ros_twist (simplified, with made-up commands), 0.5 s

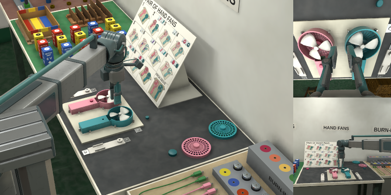R 518 -524 70, 0 1 -100, -100 -1 0, 23. Camera -844 -40 1084, 75 -33 -58, -41 -91 -1

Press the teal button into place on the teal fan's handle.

twist: {linear: {x: -0.127, y: -0.133, z: -0.039}, angular: {x: -0.01, y: 0.01, z: -0.02}}
gripper: {position: 0.023}
